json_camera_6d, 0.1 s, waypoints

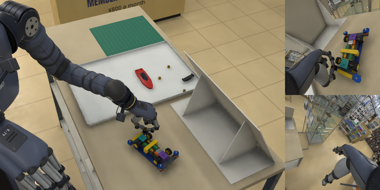R -191 149 623, 0 71 70, 91 30 -30, 96, tips 15 -12 123, 21 106 124, 4 106 125, -13 107 122, -28 104 102. L 13 131 1262, 0 71 70, -100 3 -2, 0, tips 13 -35 107, 24 -55 108, 7 -45 69, -10 -42 63, -22 -41 57. Base. Camera 1010, 0 -71 -70
{"right": {"position": [-0.191, 0.149, 0.623], "rotation": [0.425, -0.633, 0.647, 0.905, 0.299, -0.303], "gripper": 0.096, "thumb": [0.015, -0.012, 0.123], "index": [0.021, 0.106, 0.124], "middle": [0.004, 0.106, 0.125], "ring": [-0.013, 0.107, 0.122], "little": [-0.028, 0.104, 0.102]}, "left": {"position": [0.013, 0.131, 1.262], "rotation": [0.034, 0.700, -0.714, -0.999, 0.026, -0.023], "gripper": 0.000, "thumb": [0.013, -0.035, 0.107], "index": [0.024, -0.055, 0.108], "middle": [0.007, -0.045, 0.069], "ring": [-0.010, -0.042, 0.063], "little": [-0.022, -0.041, 0.057]}, "base": [0.000, 0.000, 0.000]}

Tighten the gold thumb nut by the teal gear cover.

{"right": {"position": [-0.190, 0.149, 0.623], "rotation": [0.425, -0.632, 0.648, 0.905, 0.299, -0.302], "gripper": 0.096, "thumb": [0.015, -0.012, 0.123], "index": [0.021, 0.106, 0.124], "middle": [0.004, 0.106, 0.125], "ring": [-0.013, 0.107, 0.122], "little": [-0.028, 0.104, 0.102]}, "left": {"position": [0.013, 0.132, 1.263], "rotation": [0.039, 0.699, -0.714, -0.999, 0.026, -0.029], "gripper": 0.000, "thumb": [0.009, -0.034, 0.107], "index": [0.027, -0.056, 0.108], "middle": [0.007, -0.045, 0.068], "ring": [-0.010, -0.042, 0.063], "little": [-0.022, -0.041, 0.057]}, "base": [0.000, 0.000, -0.001]}
